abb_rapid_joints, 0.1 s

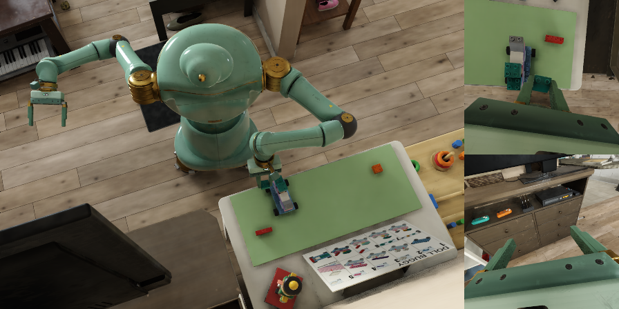R joints -47 17 93 107 -74 74 -86, 182 -641 155, 93 -12 -36, -9 -99 10, 110. L joints 116 43 -83 128 -141 118 48, 511 158 155, 38 3 -92, 7 -100 0, 31. Torso joints 142. Base. Camera 937 5 1635, -35 3 -94, 11 99 -1
T_ROB_R: MoveAbsJ [-47.4,16.8,92.6,106.8,-73.5,73.6,-85.8], vmax, fine, tool0;
T_ROB_R: g_MoveTo 110.0;
T_ROB_L: MoveAbsJ [116.1,43.4,-82.8,128.2,-140.9,117.6,47.9], vmax, fine, tool0;
T_ROB_L: g_MoveTo 30.8;
Set_torso [142.5];
Set_base [0.0,0.0,0.0];

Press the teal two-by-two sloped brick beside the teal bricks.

T_ROB_R: MoveAbsJ [-47.4,16.8,92.7,106.8,-73.6,73.5,-85.7], vmax, fine, tool0;
T_ROB_L: MoveAbsJ [121.9,48.6,-80.8,129.9,-136.6,123.2,45.9], vmax, fine, tool0;
T_ROB_L: g_MoveTo 0.1;
